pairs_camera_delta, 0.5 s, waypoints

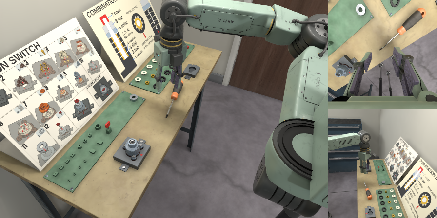R 11 -84 787, -6 69 72, 87 -32 37, 50. Base. Camera 1457, 4 -71 -71

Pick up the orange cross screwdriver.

position x=+40 y=-53 z=+98 rotation rx=-2.8 ry=+24.1 rz=+23.2 | base forward=+0 left=+0 turn_left=+0.0
